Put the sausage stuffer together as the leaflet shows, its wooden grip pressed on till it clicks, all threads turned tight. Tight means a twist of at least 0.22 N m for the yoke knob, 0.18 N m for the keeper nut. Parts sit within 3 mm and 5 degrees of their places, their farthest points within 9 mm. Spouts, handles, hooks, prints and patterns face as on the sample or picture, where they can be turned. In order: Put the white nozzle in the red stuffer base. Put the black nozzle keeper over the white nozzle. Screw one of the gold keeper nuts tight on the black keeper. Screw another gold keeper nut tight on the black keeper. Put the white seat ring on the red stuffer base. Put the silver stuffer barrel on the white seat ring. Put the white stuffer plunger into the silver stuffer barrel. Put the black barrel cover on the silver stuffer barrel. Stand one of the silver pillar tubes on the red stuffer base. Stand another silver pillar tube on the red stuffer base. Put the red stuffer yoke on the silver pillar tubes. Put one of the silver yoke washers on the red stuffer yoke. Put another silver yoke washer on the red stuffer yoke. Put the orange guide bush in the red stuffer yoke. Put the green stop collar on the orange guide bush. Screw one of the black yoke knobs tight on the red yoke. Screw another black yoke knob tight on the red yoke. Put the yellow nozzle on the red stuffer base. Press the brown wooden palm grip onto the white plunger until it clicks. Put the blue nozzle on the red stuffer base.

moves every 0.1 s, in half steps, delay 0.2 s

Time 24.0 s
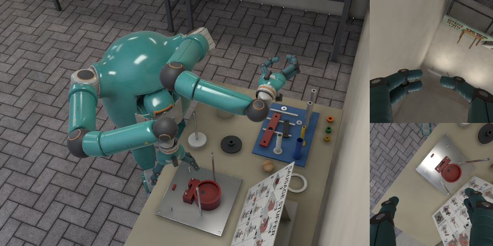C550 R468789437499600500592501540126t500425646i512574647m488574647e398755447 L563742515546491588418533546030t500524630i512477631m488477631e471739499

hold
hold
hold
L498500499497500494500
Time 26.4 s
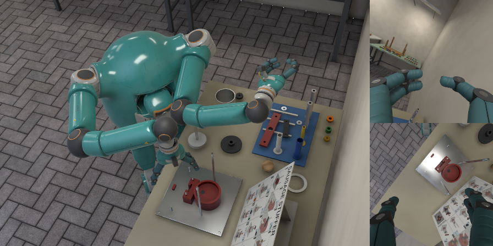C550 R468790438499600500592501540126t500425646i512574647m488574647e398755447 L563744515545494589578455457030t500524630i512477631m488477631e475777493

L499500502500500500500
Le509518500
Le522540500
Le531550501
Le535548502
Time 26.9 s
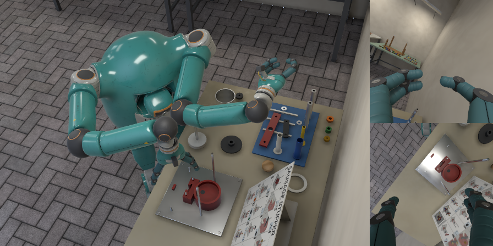C550 R468789438499600500592501540126t500425646i512574647m488574647e398755447 L563744515545494589578455457030t500524630i512477631m488477631e476779493

L500500500e539546507
L498500499e543544509
Le545544510
Le549542510
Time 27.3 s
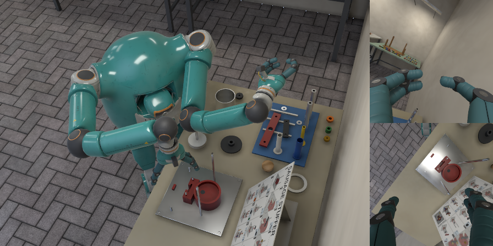C550 R468789437499600500592501540126t500425646i512574647m488574647e398755447 L563744515545494589578455457030t500524630i512477631m488477631e484790494

Le553538512
L500500500502498501500e553534514
Le557532516
Le560528520
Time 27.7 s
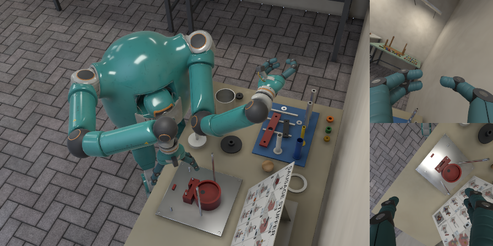C550 R468789437499600500592501540126t500425646i512574647m488574647e398755447 L563744515546494589578455457030t500524630i512477631m488477631e494799496

Le563524522
L499500502e565518523
Le547512518
hold
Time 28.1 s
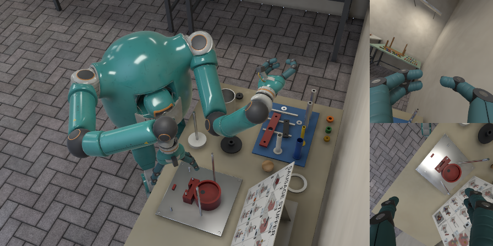C550 R468789438499600500592501540126t500425646i512574647m488574647e398755447 L563744515545494589578455457030t500524630i512477631m488477631e507804500

hold
hold
L495490502502498483500
L491478504502498465500
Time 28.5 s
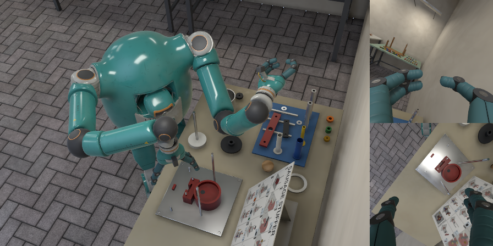C550 R468789438499600500592501540126t500425646i512574647m488574647e398755447 L563744515545494589578455457030t500524630i512477631m488477631e513806502

L483468507505496448500
L474460507508496434500
L467464503510498426500
L462470498513502423500
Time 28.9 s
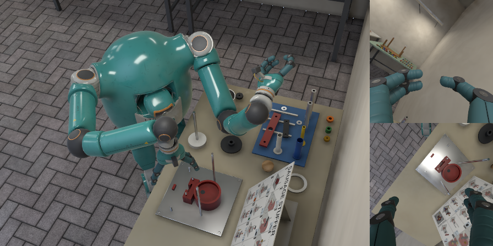C550 R468789438499600500592501540126t500425646i512574647m488574647e398755447 L561739516541482590566439458030t500524630i512477631m488477631e517808505

L459482496516504422500e562526550
L457494496516508422500e562524558
L456508497518512423500
L455520499519516424500
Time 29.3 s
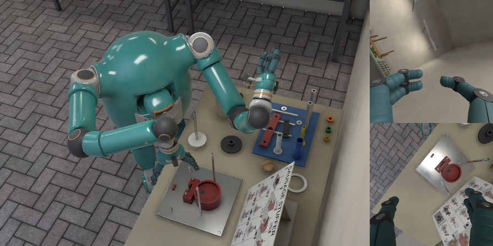C550 R468789437499600500592501540126t500425646i512574647m488574647e398755447 L552732516523455587522416451030t500524630i512477631m488477631e529813513

L459534505520520427500
L463544514519526429500
L471552525522532432500
L480560534525538436500
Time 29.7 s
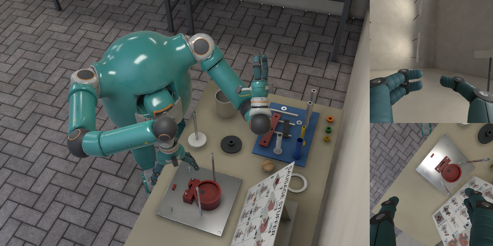C550 R468789438499600500592501540126t500425646i512574647m488574647e398755447 L542735516502437578468426441030t500524630i512477631m488477631e541819528

L491562543530544443500e550512619
L503560549536548453500
L512552542545546467500
L515542531550540479500
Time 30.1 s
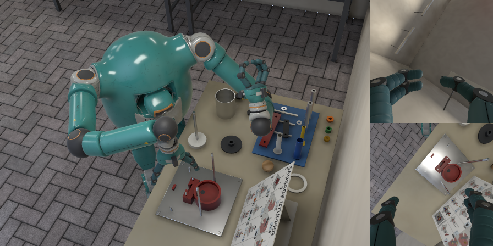C550 R468789437499600500592501540126t500425646i512574647m488574647e398755447 L537747522489426566424464446030t500524630i512477631m488477631e552823550

L514528516543528487500
L511518506531516493500
L505510498516506499500
L501502498
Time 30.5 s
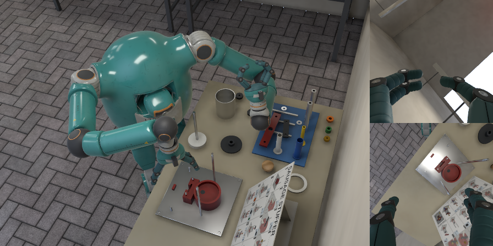C550 R468789438499600500592501540126t500425646i512574647m488574647e398755447 L540756529489409540406496466030t500524630i512477631m488477631e558821578

L500500500500500500500
L500500500
L501502498503500499500
L505508496516504499500
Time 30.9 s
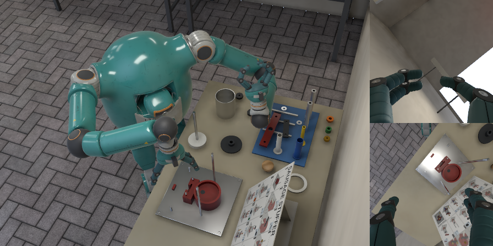C550 R468789437499600500592501540126t500425646i512574647m488574647e398755447 L540757529490406534405499469030t500524630i512477631m488477631e559820582

L508518489532506499500
L515534476549508501500
L519550465566508503500
L522566458572506504500e510438580
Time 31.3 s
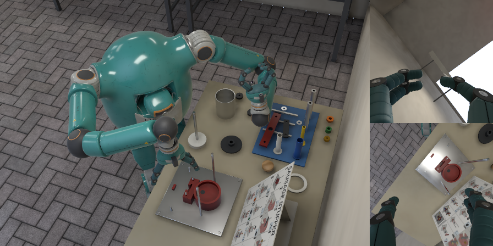C550 R468789437499600500592501540126t500425646i512574647m488574647e398755447 L541759526490402518404505472030t500524630i512477631m488477631e560818587

L526578455572504504500e510434566
L526584459569502507500e506440553
L525590466563500508500e504446543
L525590475559498508500e503450533
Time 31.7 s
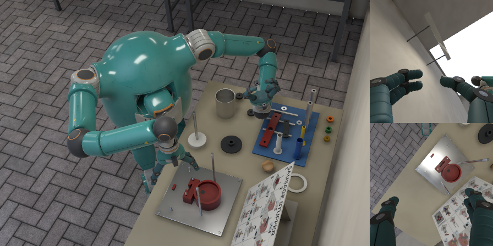C550 R468790438499600500592501540126t500425646i512574647m488574647e398755447 L547775515492407465403515482030t500524630i512477631m488477631e562806604

L527594483558498510500e502452526
L527594492554498513500e502454522
L528596499553496512500e501460514
L527596505548496512500e502462513
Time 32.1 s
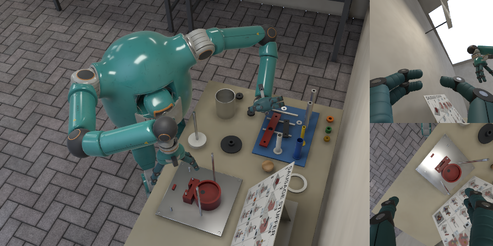C550 R468789438499600500592501540126t500425646i512574647m488574647e398755447 L552796509498431428402514488030t500524630i512477631m488477631e562795612

L527594514545496513500
L525594522544496514500
L524592528544494514500
L523588533542494515500
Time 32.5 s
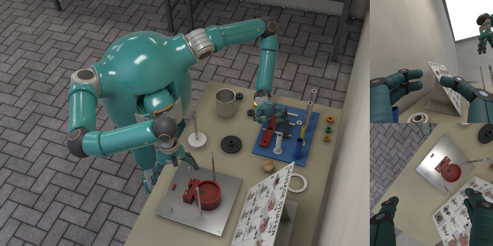C550 R468789438499600500592501540126t500425646i512574647m488574647e398755447 L558818510505462408401509490030t500524630i512477631m488477631e563787615

L522582536538494513500
L517564532530494511500
L511546522522496509500
L505524512513498505500
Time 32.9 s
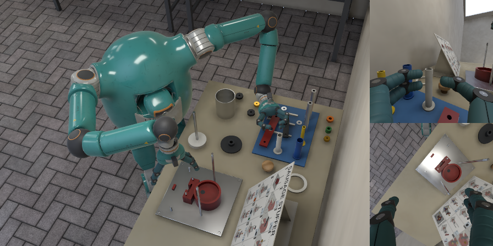C550 R468789438499600500592501540126t500425646i512574647m488574647e398755447 L563837517512492401401502488030t500524630i512477631m488477631e563781616

hold
hold
hold
hold
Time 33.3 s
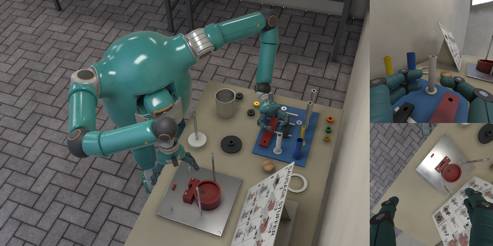C550 R468789438499600500592501540126t500425646i512574647m488574647e398755447 L564842519513500401401500487030t500524630i512477631m488477631e563778616

L503494477499500502500
L505488455
L505490448497500501500
L505494451
L505498455
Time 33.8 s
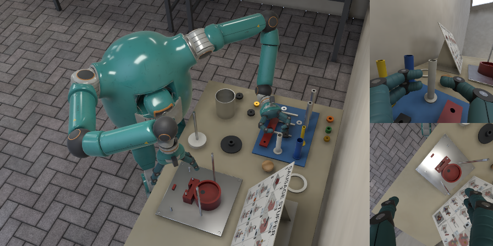C550 R468789438499600500592501540126t500425646i512574647m488574647e398755447 L565840513513499401401499487030t500524630i512477631m488477631e563780615

L506498463t500496500i500504500m500504500
L505500478i500505500m500505500
L502500492t500496500i500505500m500505500
Lt500497500i500505500m500505500e503496495
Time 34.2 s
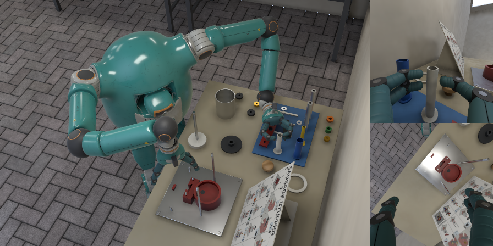C550 R468789438499600500592501540126t500425646i512574647m488574647e398755447 L566839504513498401401499487026t500522630i512479631m488479631e564786613

Lt500497500i500505500m500505500
Lt500497500i500505500m500505500
Lt500501500i500501500m500501500
Lt500499498i500501499m500501499
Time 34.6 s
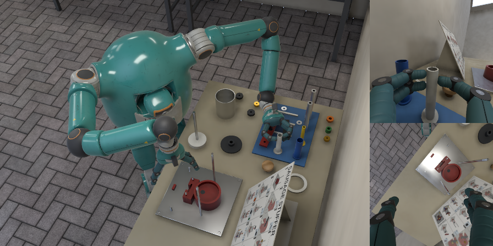C550 R468789438499600500592501540126t500425646i512574647m488574647e398755447 L566839504513499401401499487017t500519630i512484631m488484631e564786612

Lt500496497i500502498m500503498
Lt500494497i500504498m500504498
hold
Lt500494497i500505498m500505498
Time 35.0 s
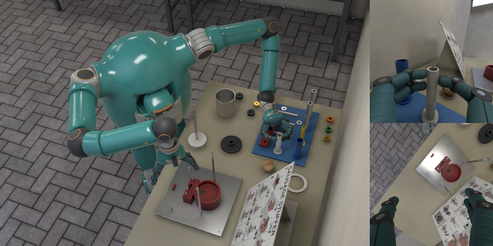C550 R468789438499600500592501540126t500425646i512574647m488574647e398755447 L566840504513499401401499487016t500518629i512485630m488485630e564786612

hold
L500496500
L500474500t500495498
L498450499
L488444496499504488500
L478450491499510472500
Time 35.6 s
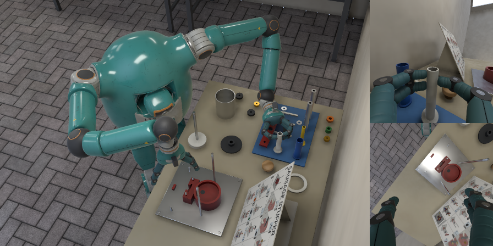C550 R468789438499600500592501540126t500425646i512574647m488574647e398755447 L566836504513499401401499487015t500518629i512486630m488486630e564783612

L462462482496520448500
L448474479493528428500
L439480479486530418500
L435482482483530416500
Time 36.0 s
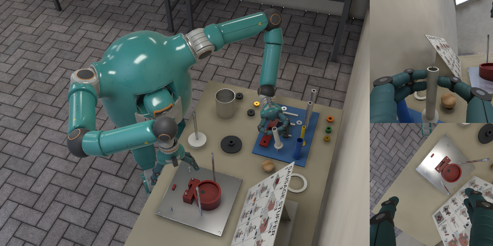C550 R468789437499600500592501540126t500425646i512574647m488574647e398755447 L559826501501494400404528497015t500518629i512486630m488486630e566774610

L436484484478530416500
L439484488474530416500
L439486491469530418500
L438486492463530420500
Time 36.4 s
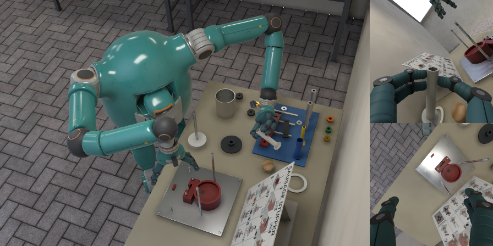C550 R468789438499600500592501540126t500425646i512574647m488574647e398755447 L544821498473487404440580506015t500518629i512486630m488486630e567778609

L439486495460532422500
L441488496456532425500
L444488495451534429500
L444486495447536434500e511518463
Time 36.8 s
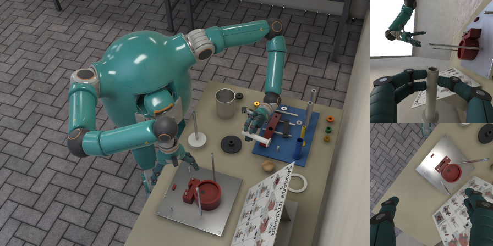C550 R468789438499600500592501540126t500425646i512574647m488574647e398755447 L530818497444485418496599485015t500518629i512486630m488486630e568782605

L445484494442536438500e511520458
L445482494439538443500e509524453
L445482494438538447500
L444482495435540448500
